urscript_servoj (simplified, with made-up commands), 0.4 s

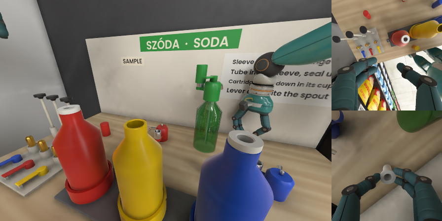R joints 92 54 -102 63 109 -63 -5, 578 -308 62, 0 2 -100, 88 48 1, 27, tips 0 -21 145, 12 22 146, -12 23 147. L joints 136 81 -110 104 -60 86 -88, 429 280 361, -1 0 -100, -65 -76 0, 43, tips 0 31 145, 12 -29 146, -12 -30 147. Torso joints 472. Base. Camera 201 -1 302, 93 -1 -37, -1 -100 0
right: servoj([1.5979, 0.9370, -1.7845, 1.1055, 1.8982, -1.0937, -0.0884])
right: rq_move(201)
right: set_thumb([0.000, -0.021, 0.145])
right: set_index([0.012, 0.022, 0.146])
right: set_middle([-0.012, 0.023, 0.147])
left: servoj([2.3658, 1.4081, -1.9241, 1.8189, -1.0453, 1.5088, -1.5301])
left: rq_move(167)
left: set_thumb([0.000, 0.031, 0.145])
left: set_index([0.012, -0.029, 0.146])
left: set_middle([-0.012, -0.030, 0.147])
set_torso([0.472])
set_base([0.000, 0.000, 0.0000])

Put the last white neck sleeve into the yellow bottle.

right: servoj([1.6768, 0.9774, -1.8153, 1.1651, 1.9178, -1.1266, -0.0720])
right: rq_move(231)
right: set_thumb([0.000, -0.013, 0.143])
right: set_index([0.012, 0.017, 0.145])
right: set_middle([-0.012, 0.014, 0.144])
left: servoj([2.3720, 1.4121, -1.9217, 1.8219, -1.0454, 1.5127, -1.5277])
left: set_thumb([0.000, 0.030, 0.145])
left: set_index([0.012, -0.030, 0.146])
left: set_middle([-0.012, -0.030, 0.146])
set_torso([0.471])
